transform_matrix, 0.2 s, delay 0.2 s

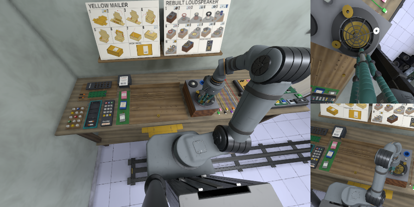R 376 -212 992, -1 0 -100, -32 -95 0, 22. Base. Camera 7 162 1613, 52 -5 -85, -10 -100 0
matrix: 0.946 -0.323 -0.012 0.376 -0.323 -0.946 0.001 -0.212 -0.012 0.003 -1.000 0.992; gripper: 0.022
base: 0.000 0.000 0.000

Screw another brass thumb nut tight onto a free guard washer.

matrix: 0.334 -0.943 -0.005 0.377 -0.943 -0.334 -0.005 -0.212 0.003 0.006 -1.000 0.992; gripper: 0.013
